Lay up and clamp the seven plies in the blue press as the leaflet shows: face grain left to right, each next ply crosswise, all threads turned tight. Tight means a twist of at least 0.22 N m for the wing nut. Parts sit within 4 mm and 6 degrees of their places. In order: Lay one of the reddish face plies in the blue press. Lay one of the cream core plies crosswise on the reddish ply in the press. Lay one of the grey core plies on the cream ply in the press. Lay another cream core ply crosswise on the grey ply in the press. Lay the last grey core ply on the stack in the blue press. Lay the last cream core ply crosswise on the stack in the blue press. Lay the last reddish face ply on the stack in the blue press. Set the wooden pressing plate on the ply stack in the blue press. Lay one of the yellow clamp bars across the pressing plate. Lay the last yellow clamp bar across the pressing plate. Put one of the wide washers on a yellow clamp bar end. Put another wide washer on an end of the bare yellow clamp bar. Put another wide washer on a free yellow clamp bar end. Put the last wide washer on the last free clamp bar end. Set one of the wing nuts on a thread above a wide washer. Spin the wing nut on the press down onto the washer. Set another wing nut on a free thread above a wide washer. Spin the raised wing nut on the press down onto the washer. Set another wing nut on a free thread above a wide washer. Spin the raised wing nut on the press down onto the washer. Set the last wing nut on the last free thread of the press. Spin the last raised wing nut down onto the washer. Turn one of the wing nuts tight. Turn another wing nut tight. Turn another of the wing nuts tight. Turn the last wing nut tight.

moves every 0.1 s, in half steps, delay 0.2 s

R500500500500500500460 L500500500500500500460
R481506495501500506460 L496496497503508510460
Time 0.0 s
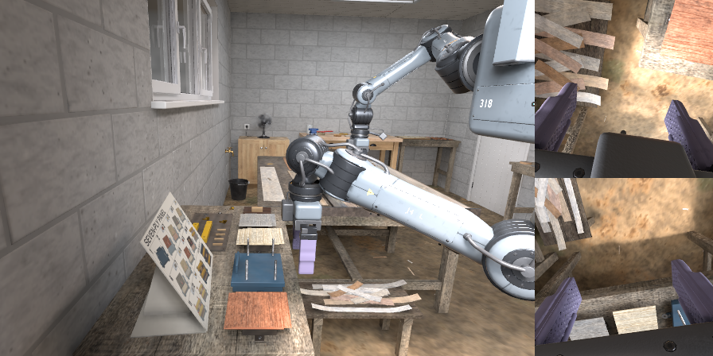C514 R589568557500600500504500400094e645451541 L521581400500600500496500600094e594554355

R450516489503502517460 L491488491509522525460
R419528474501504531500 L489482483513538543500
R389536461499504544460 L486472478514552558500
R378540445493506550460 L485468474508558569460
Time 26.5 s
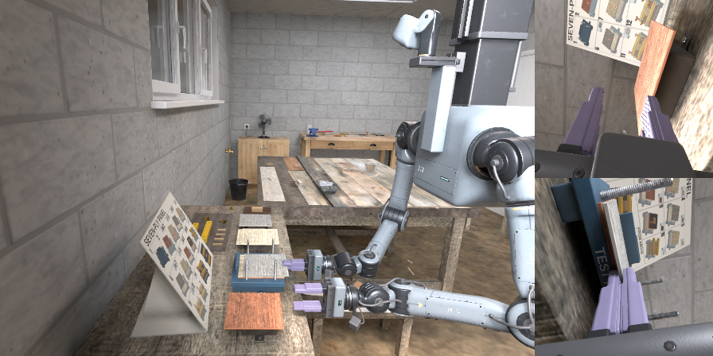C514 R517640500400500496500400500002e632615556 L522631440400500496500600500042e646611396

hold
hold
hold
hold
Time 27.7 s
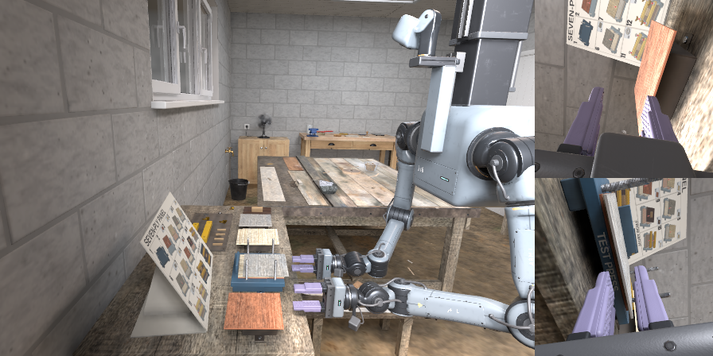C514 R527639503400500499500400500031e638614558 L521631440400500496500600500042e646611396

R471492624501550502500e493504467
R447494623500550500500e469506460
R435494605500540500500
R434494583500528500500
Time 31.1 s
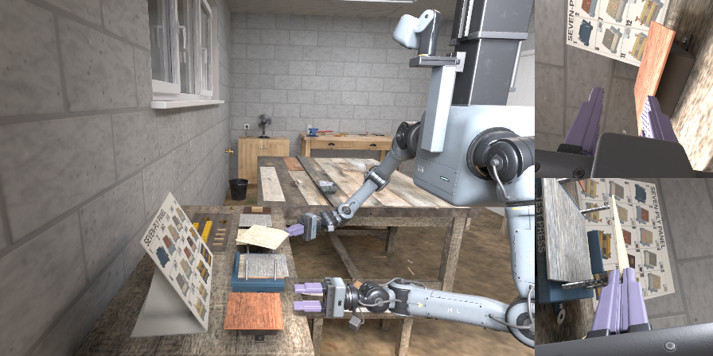C514 R521620521425500434501400500002e629587609 L522631440400500496500600500042e646611396

R515508485500466500500
R507504492500482500500
R503502496500492500500
hold
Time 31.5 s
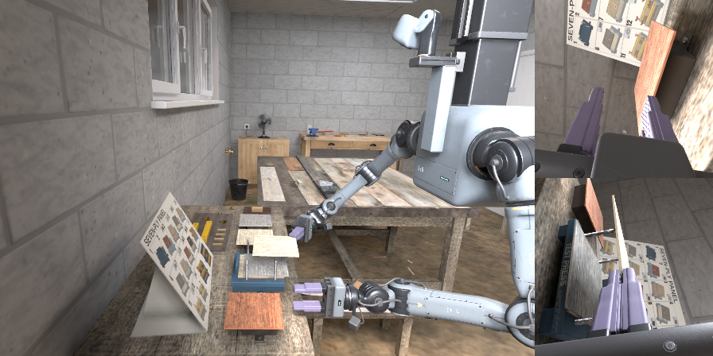C514 R526622516452500412500400500002e619582611 L521631440400500496500600500042e646611396

hold
R500512500
R502526499497500499500
R501540497
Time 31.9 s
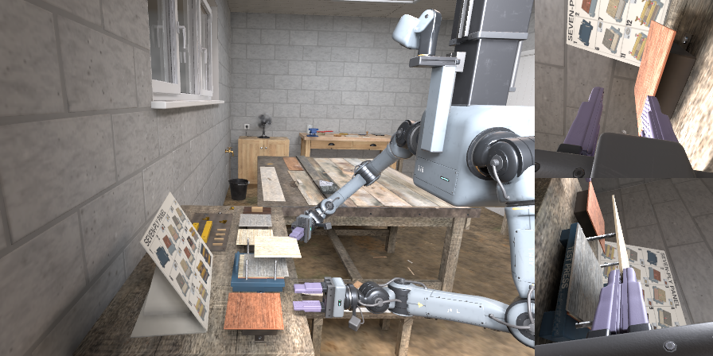C514 R526622516454500411500400500002e618582611 L521631440400500496500600500042e646611396

R499550498
R500550500
R500544500
R500534500
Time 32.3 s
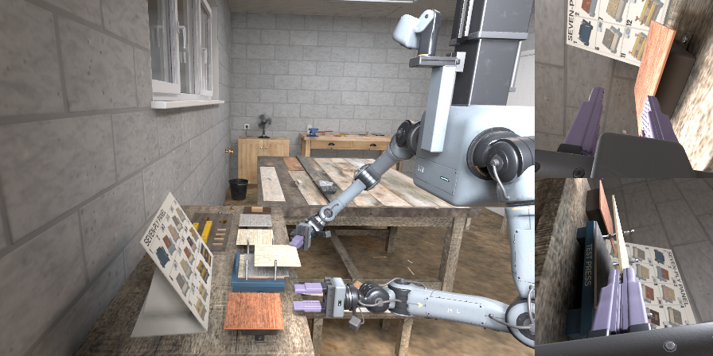C514 R526632516454499411500400501002e617586607 L521631440400500496500600500042e646611396

R498524501
R500512500
hold
hold
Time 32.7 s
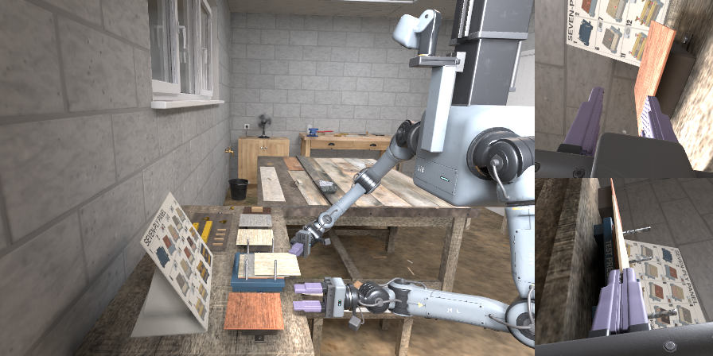C514 R526639516454499411500400501002e616589604 L521631440400500496500600500042e646611396

hold
R498500501500500500518
hold
R500498500
hold
R500500500
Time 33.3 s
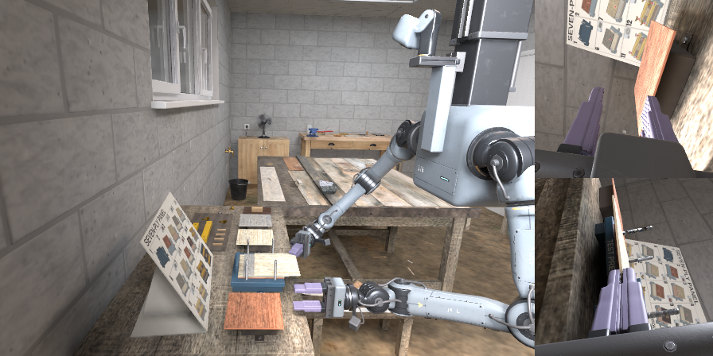C514 R526639516454499411500400501003e616589604 L521631440400500496500600500042e646611396

hold
R505500509
R514500524
R517496543500504500500
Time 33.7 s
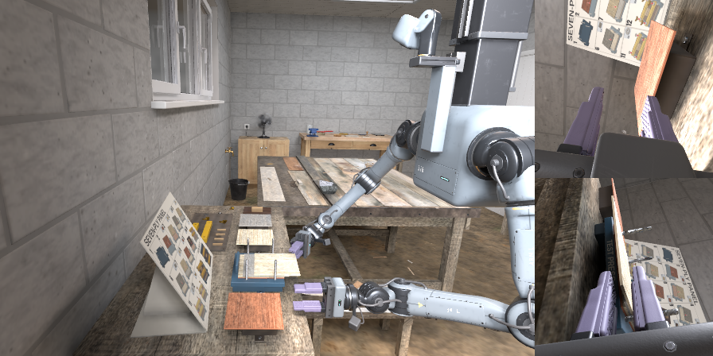C514 R526639516454499411500400501020e616589604 L521631440400500496500600500042e646611396

R512486555500508500500e525474532
R502480574500518500522
R491482603500532500500
R486490622500542500500
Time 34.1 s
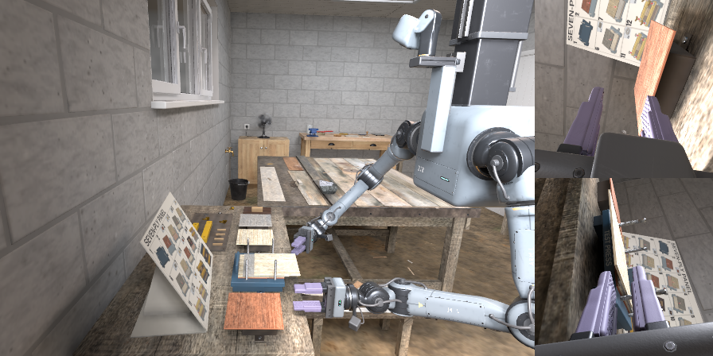C514 R528637526450499414500400501020e620586608 L522631440400500496500600500042e646611396

R481496630500546500500
R474500631500548500500e546492509
R471502633500550500500e538498502
R469504634500552500500e531506494
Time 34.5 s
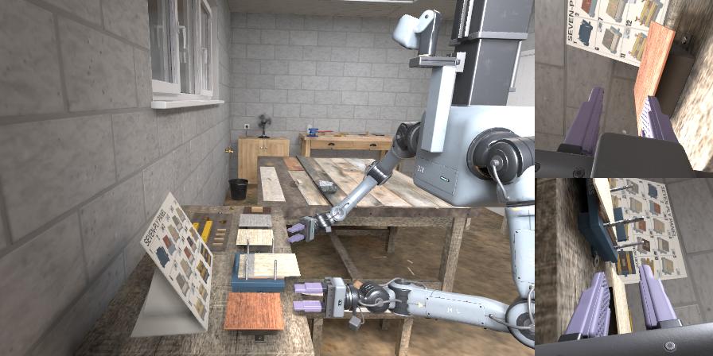C514 R525635553426500433500400500039e632581614 L522631440400500496500600500042e646611396

R469506634500552500500
R467510633500552500500
R464510632500552500500
R460510614500546500500
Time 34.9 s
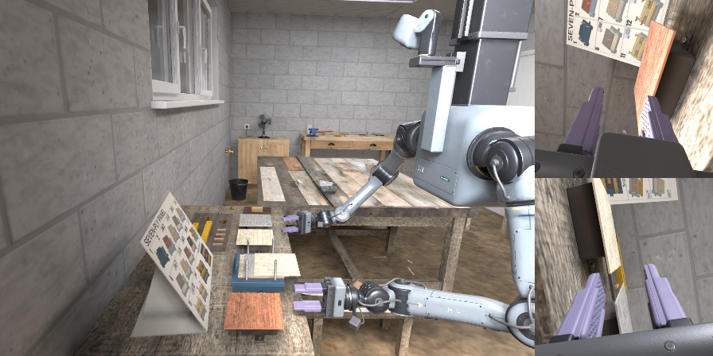C514 R518635582406500465500400500042e639581614 L522631440400500496500600500042e646611396

R458508585500534500500e478528478
R455506550500520500500
R452502520500510500500
R464502502
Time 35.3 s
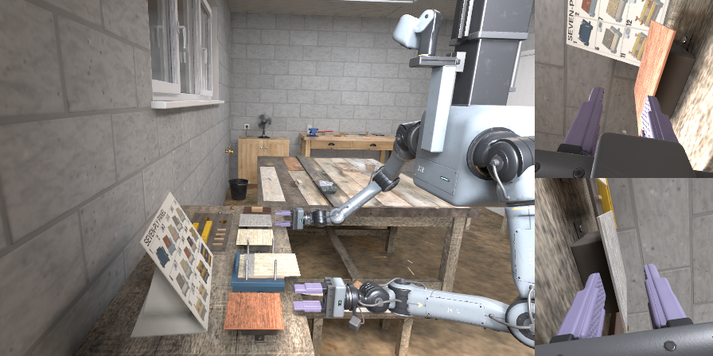C514 R510637604400500494500400500042e639587609 L522631440400500496500600500042e646611396

R484502495
hold
hold
hold
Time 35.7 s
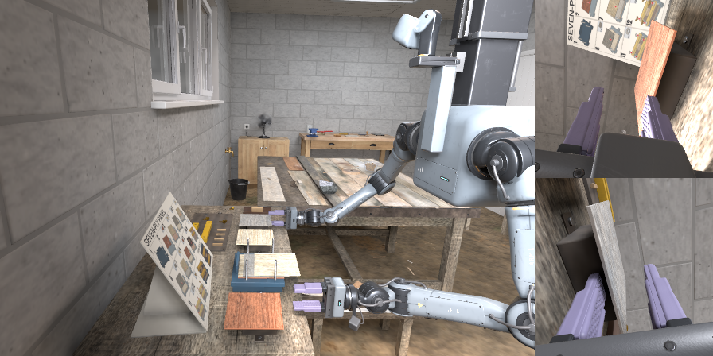C514 R504637605400500496500400500042e634590606 L521631440400500496500600500042e646611396

R500500500500500500460
R500500500500500500460
R500500500500500500460
R500500500500500500465
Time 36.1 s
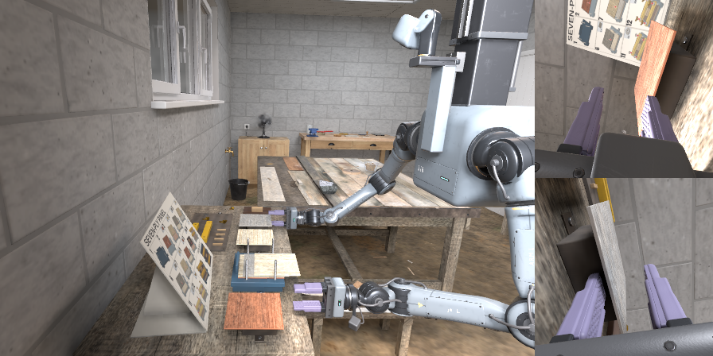C514 R504637605400500496500400500042e634590606 L521631440400500496500600500042e646611396

hold
hold
hold
hold
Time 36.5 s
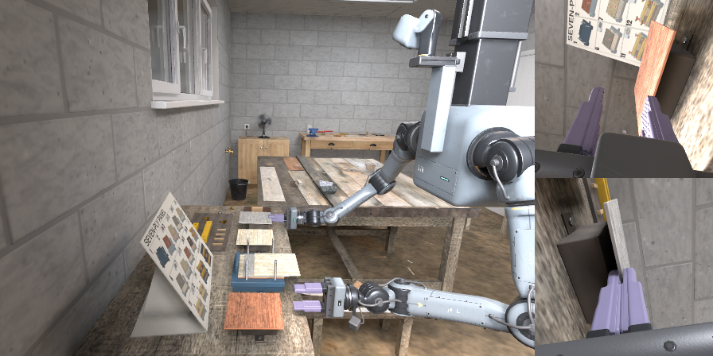C514 R504637605400500496500400500002e634590606 L521631440400500496500600500042e646611396

R501488497
R503468489
R509454467
R517450431
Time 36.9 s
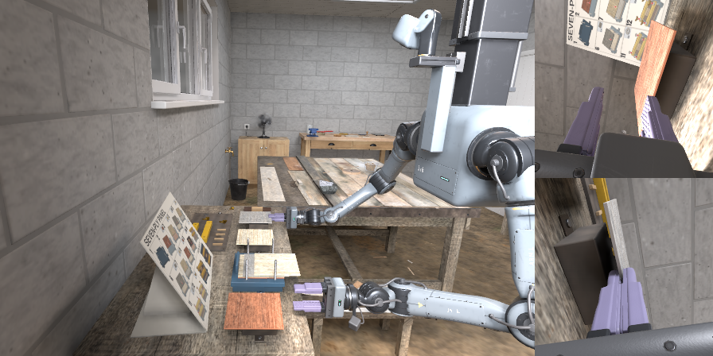C514 R504635605400500496500400500002e634590607 L521631440400500496500600500042e646611396

R524454404e521490509
R528464390e518502499
R527472389e515516485
R526478387e513526474
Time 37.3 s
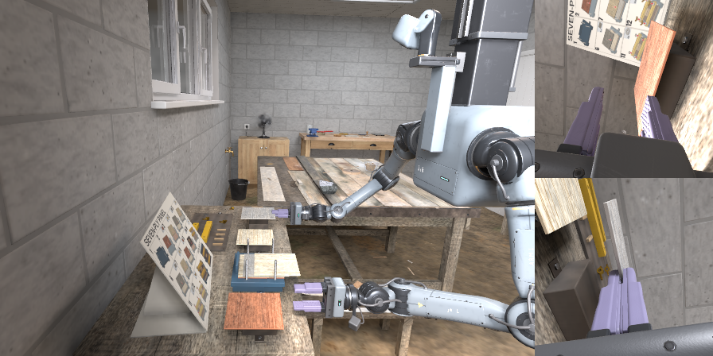C514 R508625589400501497499400500002e639586610 L521631440400500496500600500042e646611396

R528482386
R528484386
R528488386
R528490386e507544443
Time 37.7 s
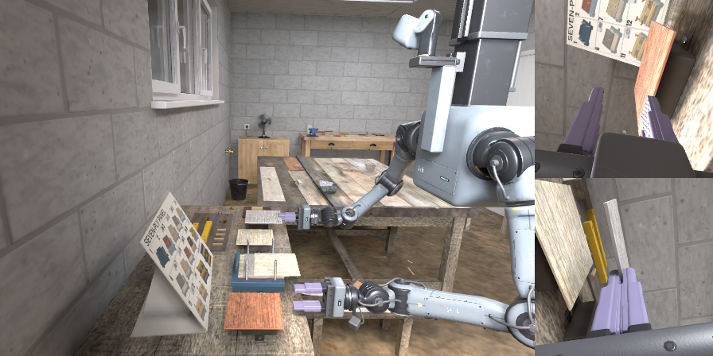C514 R514620564400500497500400500002e642591605 L521631440400500496500600500042e646611396

R530492385e504544438
R528492386e505544431
R528496386e506542421
R528498386e506540416
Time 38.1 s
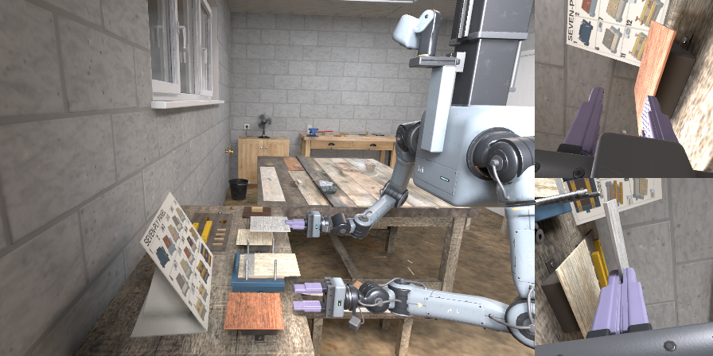C514 R521618539400500497500400500002e644601592 L521631440400500496500600500042e646611396

R530504385e507536414
R528508386e506530412
R524512404e505520422
R518518433e502512446
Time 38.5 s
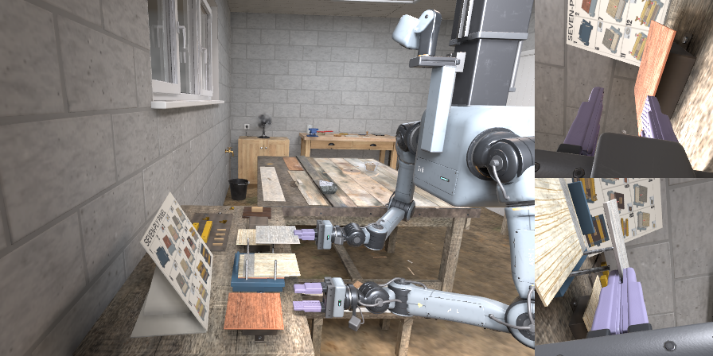C514 R527619513400500497500400500002e646610574 L521631440400500496500600500042e646611396

R511518462
R504510486
hold
hold
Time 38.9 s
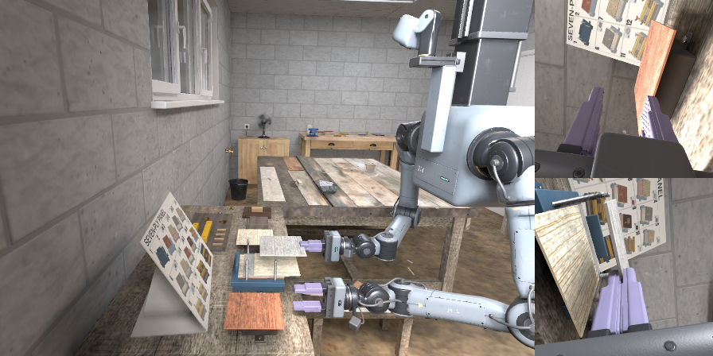C514 R531622500400500497500400500002e646613561 L521631440400500496500600500042e646611396

R497514499
R497530499
R498546501
R500556500
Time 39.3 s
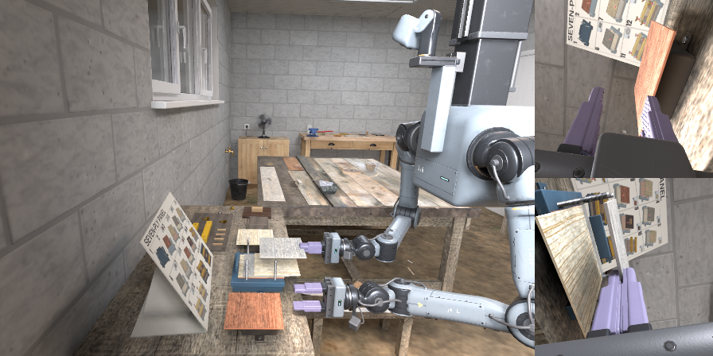C514 R530624500400500496500400500002e646613560 L521631440400500496500600500042e646611396

R500552500
R499540498
R490526499
R479514500
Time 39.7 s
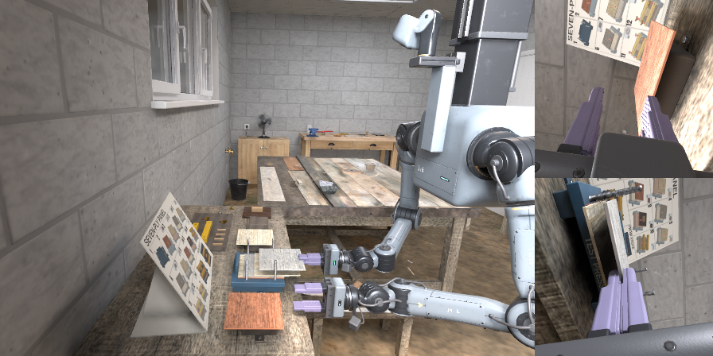C514 R530635500400500496500400500002e646614558 L522631440400500496500600500042e646611396

R470506500
R465500499
R465500499
R465500499e470502496
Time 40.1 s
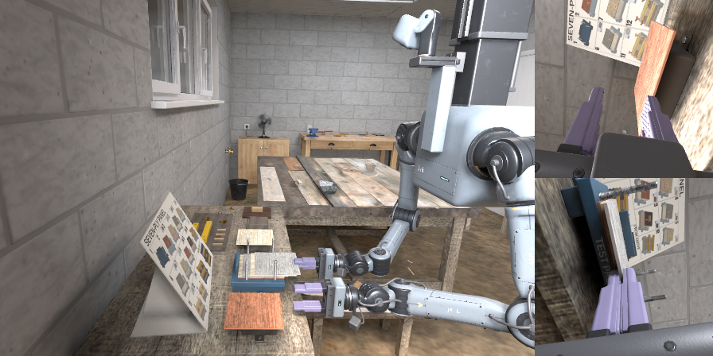C514 R525638500400500496500400500002e643614555 L521631440400500496500600500042e646611396

R468500500
R470498499
R483500498
hold
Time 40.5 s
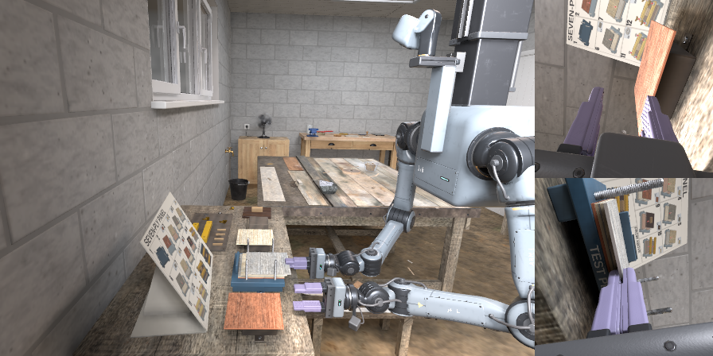C514 R518638500400500496500400500002e637615554 L521631440400500496500600500042e646611396

hold
hold
R500500500500500500518
hold
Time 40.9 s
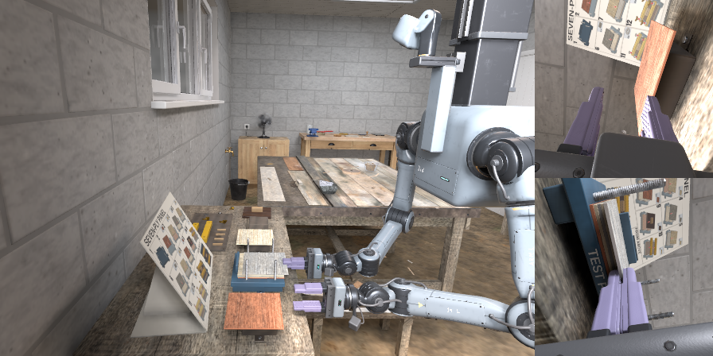C514 R517638500400500496500400500002e636615553 L521631440400500496500600500042e646611396

hold
hold
hold
hold
R500500500
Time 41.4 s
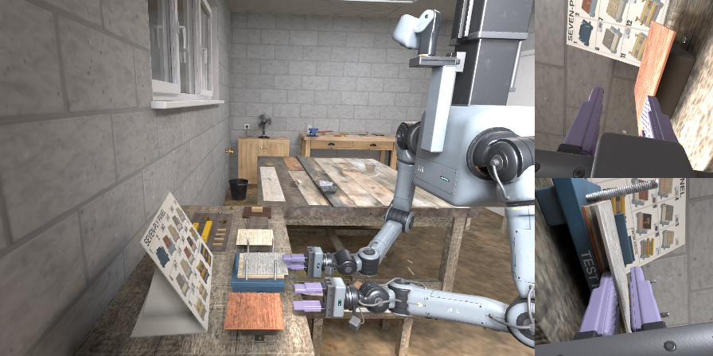C514 R517637500400500496500400500019e636615553 L521631440400500496500600500042e646611396

R519498501
R545500507500500500522
R565500526500504500500
R568500552500508500500
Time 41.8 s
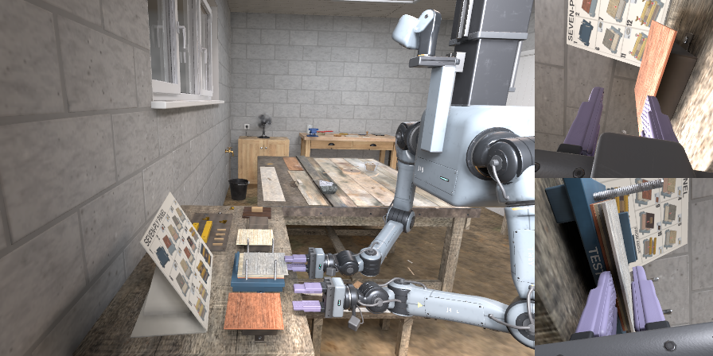C514 R519638500400500496500400500020e637615553 L521630440400500496500600500042e646611396

R535500588501514502500e534490545
R494498618501520502500e510492543
R455494626500524500500e489496529
R433496618500524500500e470500517
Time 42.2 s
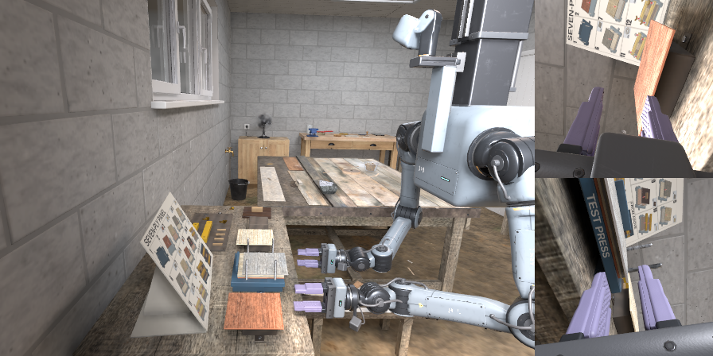C514 R530638514400500504500400500038e647613561 L522631440400500496500600500042e646611396

R424498597500520500500e456502506
R423498575500514500500
R432500547500508500500
R450500521
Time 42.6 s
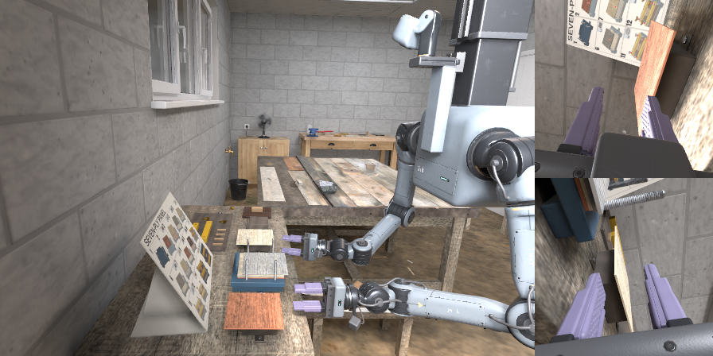C514 R515637538402500520500400500042e642613566 L521631440400500496500600500042e646611396

R473500506
hold
hold
hold
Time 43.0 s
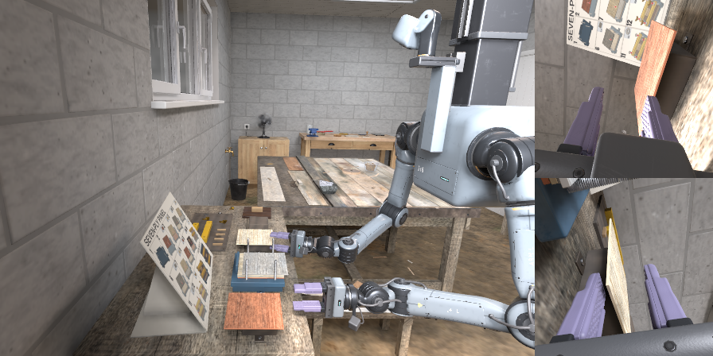C514 R506637543402500522500400500042e634613565 L521631440400500496500600500042e646611396

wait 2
R500500500500500500460
R500500500500500500460
R500500500500500500460
hold
R500500500500500500467
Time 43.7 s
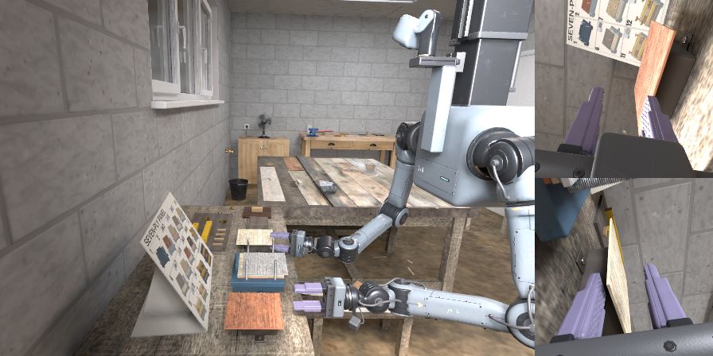C514 R506637543402500522500400500042e634613565 L521631440400500496500600500042e646611396

hold
hold
hold
R500488500
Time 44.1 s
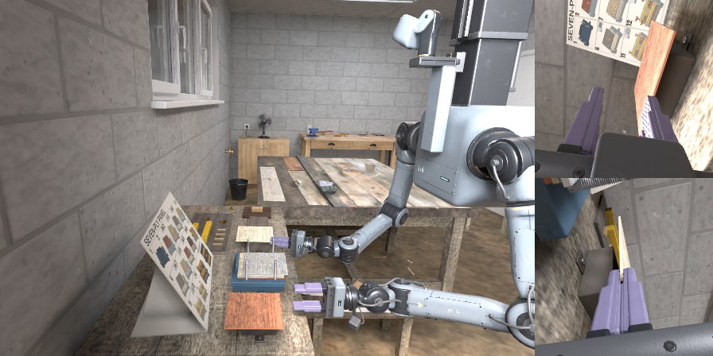C514 R506637543402500522500400500002e634613565 L521631440400500496500600500042e646611396

R502468499500498500500
R502444492500484500500
R507426476500462500500e512466603
R514430463501442502500
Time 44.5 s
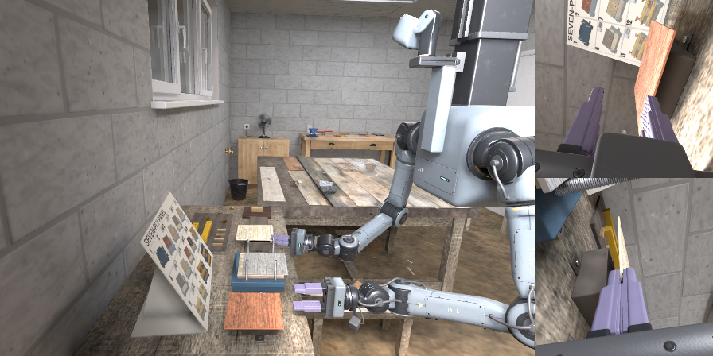C514 R506634542402500522500400500002e635613566 L521631440400500496500600500042e646611396

R519452455501428502500
R524474448500422500500
R526488449500420500500
R529498449500420500500
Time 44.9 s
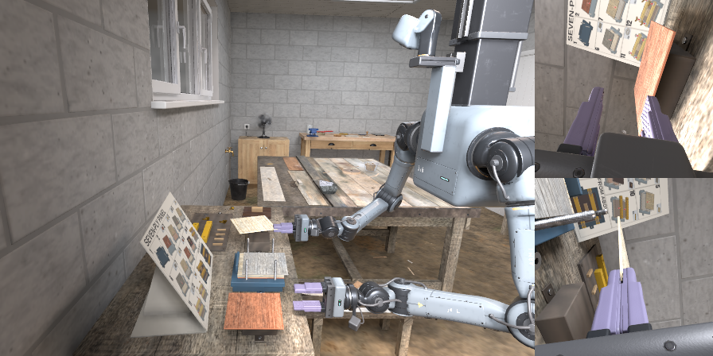C514 R509620535402500483500400500002e636602591 L522631440400500496500600500042e646611396

R531506453500422500500
R535510455500422500500e428452531
R537514459500422500500
R530512467502430499500
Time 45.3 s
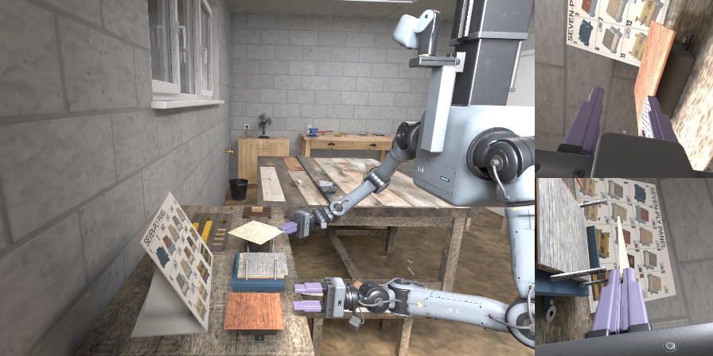C514 R515619524428500431501400500002e626588608 L521631440400500496500600500042e646611396

R523510476499446498500
R516508484499464498500
R510504492500482500500
hold
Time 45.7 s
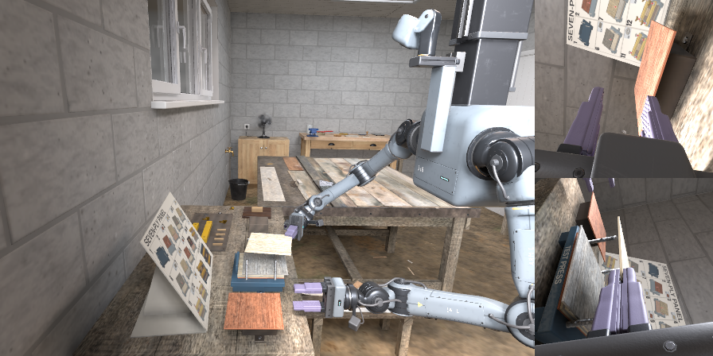C514 R522622516470500405500400500002e610582608 L521631440400500496500600500042e646611396

R500500500500498500500
hold
hold
hold
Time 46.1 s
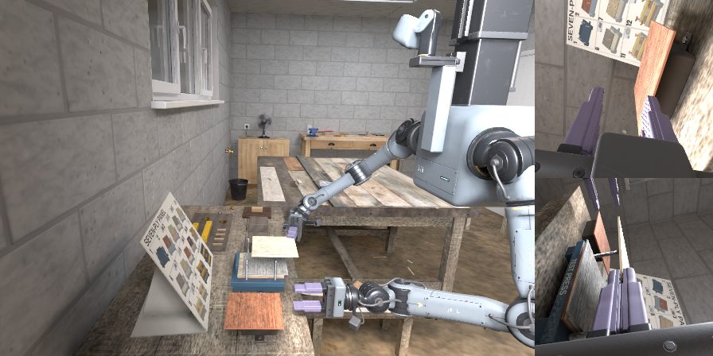C514 R524622515478500402500400500002e606581607 L522631440400500496500600500042e646611396

R500516500502500499500
R498534501504500500500
R499548498
R499556498
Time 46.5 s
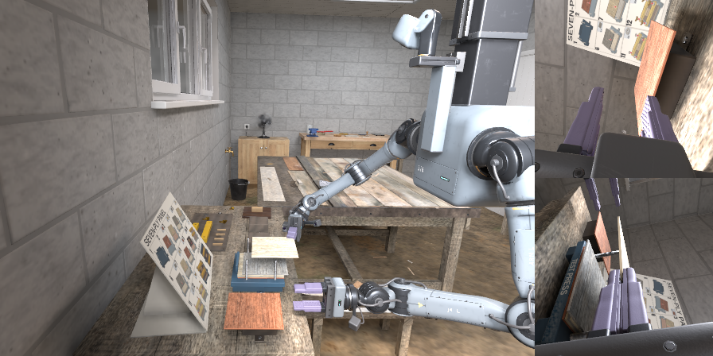C514 R524623515478501402500400499002e605581607 L521631440400500496500600500042e646611396

R502548499
R500532500
R500516500
R500506500
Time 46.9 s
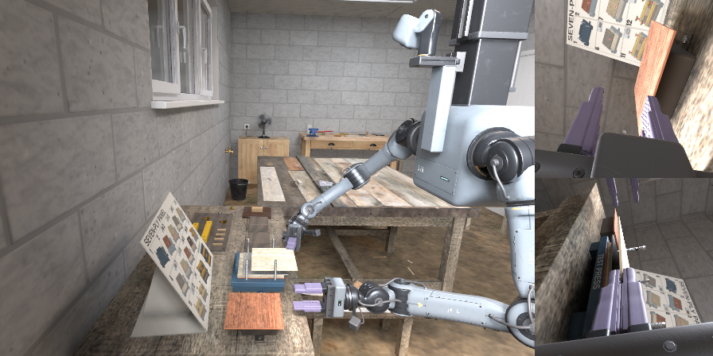C514 R523634515478502402500400498002e603585602 L521631440400500496500600500042e646611396

hold
hold
R500498500500500500518
hold
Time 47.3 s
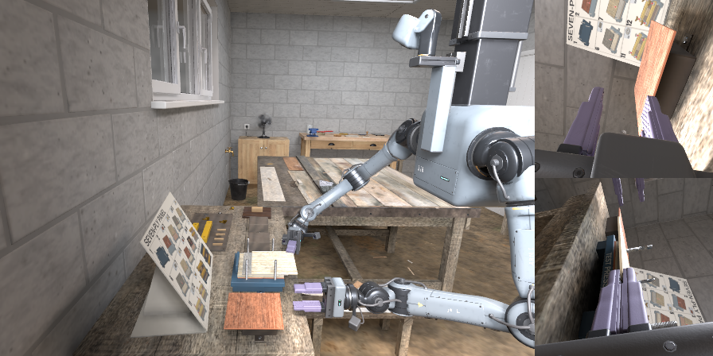C514 R524637515478502402500400498002e602585601 L521631440400500496500600500042e646611396

hold
hold
hold
hold
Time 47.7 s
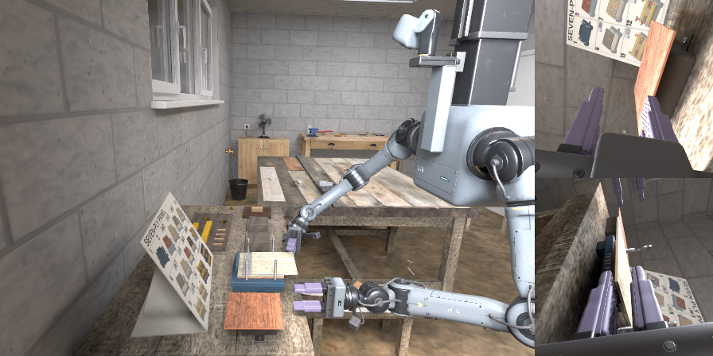C514 R523636515478502402500400498020e602585601 L521631440400500496500600500042e646611396

R500500504 L499502498500504500500
R504500519 L493514495500522500500
R507498537 L488524491500540500500
R512492559 L480528488500544500500
R515482581 L474526494500542500500
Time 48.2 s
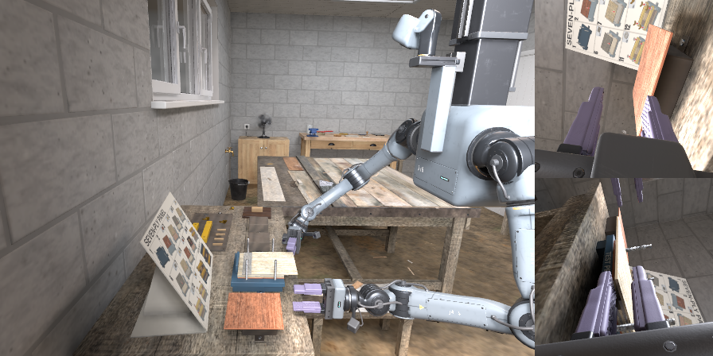C514 R524636517478502402500400498020e603585602 L521632440400500503500600500042e645609392

R516468599 L466516505500526500500
R514458600 L465506511
R513464580 L476502511
R509474552
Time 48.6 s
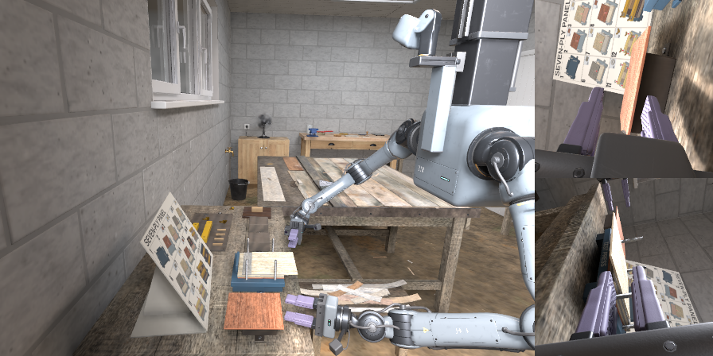C514 R527632533478502402500400498020e608579610 L515637438405500530500600500042e638603380

R505488522
R502496503
hold
hold
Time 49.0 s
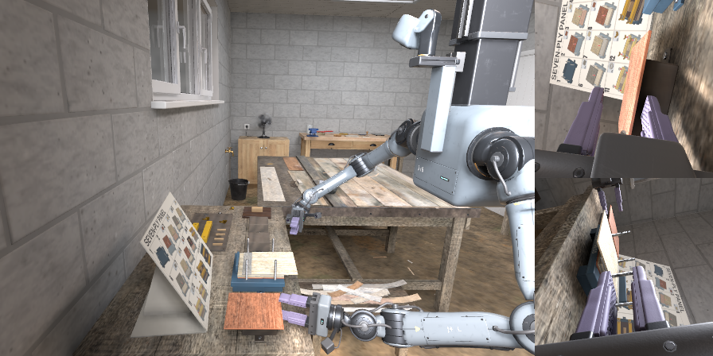C514 R529626546478502402500400498020e611573615 L512637440405500530500600500042e635604381

L501500502500500500460
L500500500500500500460
L500500500500500500460
hold
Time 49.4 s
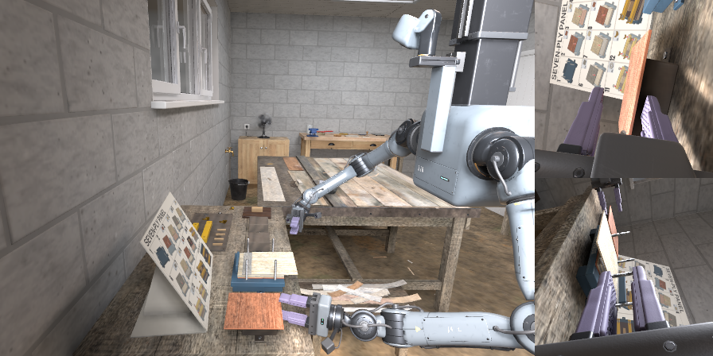C514 R529626546478502402500400498020e611573615 L512637440405500530500600500042e635604381

hold
L500500500500500500472
hold
hold
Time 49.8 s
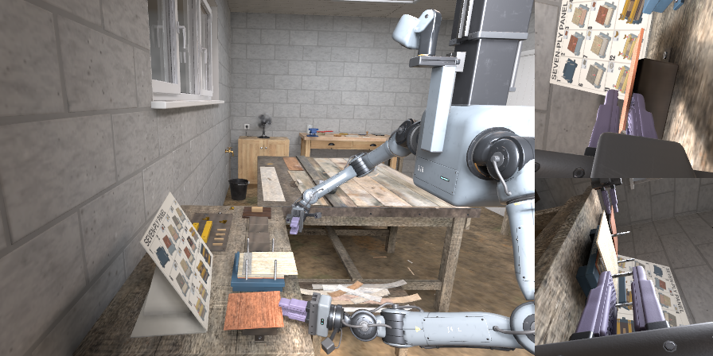C514 R529626546478502402500400498020e611573615 L512637440405500530500600500007e635604381

L500496500
L501476502
L502454508
R500500500 L508436530
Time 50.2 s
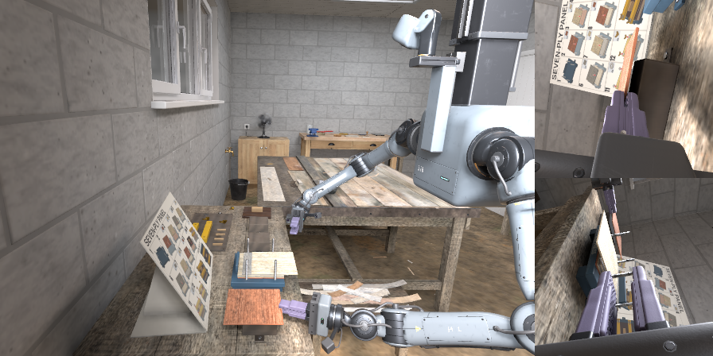C514 R529626546478502402500400498020e611573615 L512636440405500530500600500002e636604381

L516428557
L524442585
L529462601
L530480607
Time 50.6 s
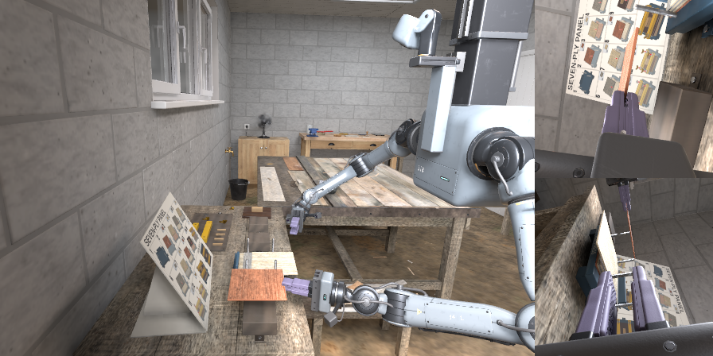C514 R529626546478502402500400498020e611573615 L515623448405500530500600500002e636603379

L531492609502500499500
L533500608
L533506608
L531512609
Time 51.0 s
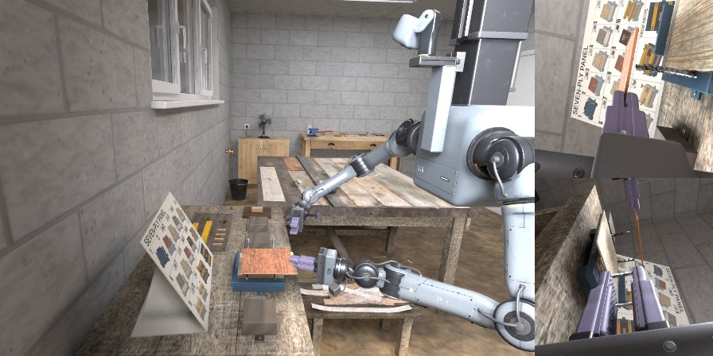C514 R529626546478502402500400498020e611573615 L521619472405500530501600501002e637610393

L530514603
L524514580
L516510553
L507506526
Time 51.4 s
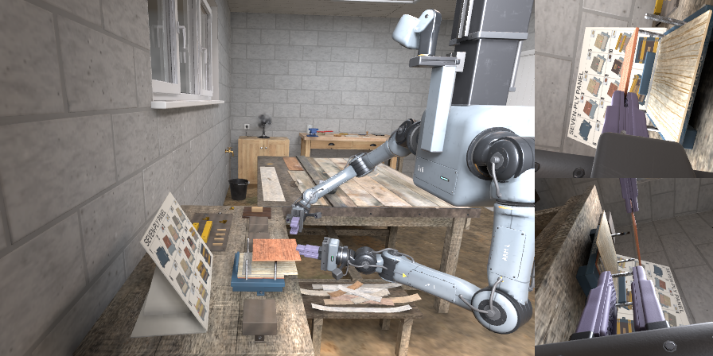C514 R529626546478502402500400498020e611573615 L528621495405500530501600501002e638614412

L503502510
hold
L500500500
hold
